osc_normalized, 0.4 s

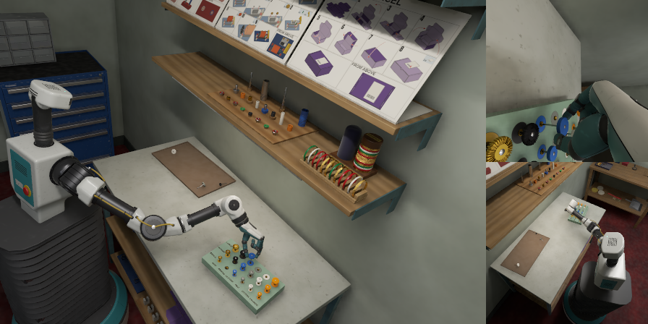R 373 -799 82, -43 -31 -85, 58 -81 1, 13, tips 15 27 124, 15 65 125, 7 45 63, -10 43 56, -22 41 52. Base. Camera -513 -1212 1189, 71 42 -57, 58 -81 13

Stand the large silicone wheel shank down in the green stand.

[0.002, -0.002, -0.032, 0.000, 0.000, 0.000, 1.00, 0.000, 0.000, 0.000, 0.000, 0.000, 0.000, 0.000, 0.000, 0.000, 0.000, 0.000, 0.000, 0.000, 0.000, 0.000, 0.000, 0.000, 0.000]
